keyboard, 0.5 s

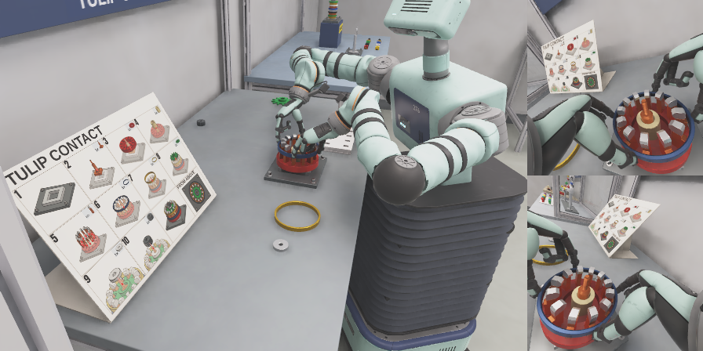R 83 479 1023, 16 91 -39, -93 0 -38, 44, tips 11 1 105, 11 78 105, 5 37 56. L 120 480 927, -15 91 39, 93 0 38, 43, tips 11 -1 105, 11 -77 106, 5 -37 56. Base. Camera 563, 0 51 86, 100 -1 0

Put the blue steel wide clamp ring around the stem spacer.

R> f3 x15 L> f3 x14
